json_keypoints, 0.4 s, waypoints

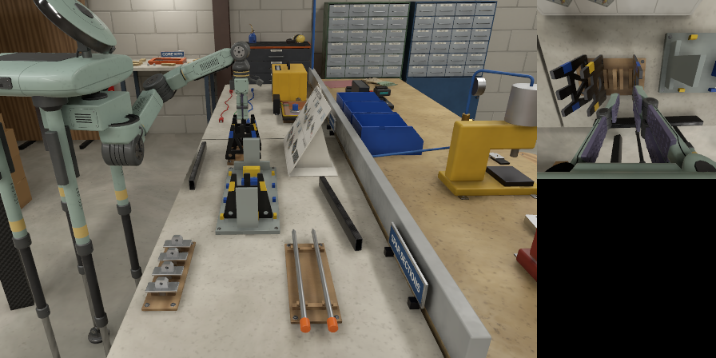R 552 387 199, 1 -1 -100, 17 -99 1, 22. Base. Camera 926 -1203 643, -15 90 -41, 99 16 -1
{"arm": {"points": [551.2, 388.4, 319.5, 548.3, 407.7, 199.2, 555.3, 366.3, 199.8]}, "base": [0.0, 0.0, 0.000]}

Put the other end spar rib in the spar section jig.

{"arm": {"points": [533.8, 461.1, 318.9, 530.7, 481.3, 198.8, 537.7, 439.9, 199.0]}}
